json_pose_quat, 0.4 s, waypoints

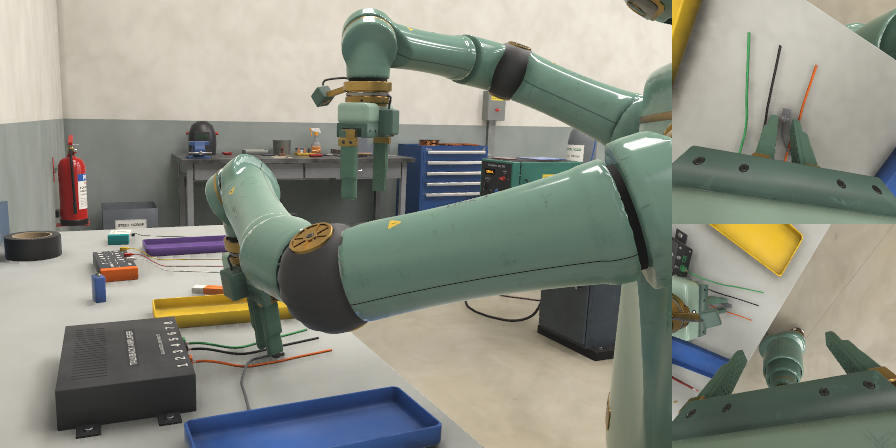R 509 -124 1082, 0 0 -100, 0 -100 0, 110. L 577 40 883, -9 -15 -98, -86 51 0, 18. Camera 173 727 1179, 40 -90 -17, -91 -41 2
{"right": {"position": [0.509, -0.124, 1.082], "rotation": [0.000, 1.000, 0.000, -0.001], "gripper": 0.110}, "left": {"position": [0.577, 0.040, 0.883], "rotation": [0.077, 0.493, -0.866, 0.046], "gripper": 0.018}}

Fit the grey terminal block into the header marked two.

{"left": {"position": [0.578, 0.039, 0.875]}}
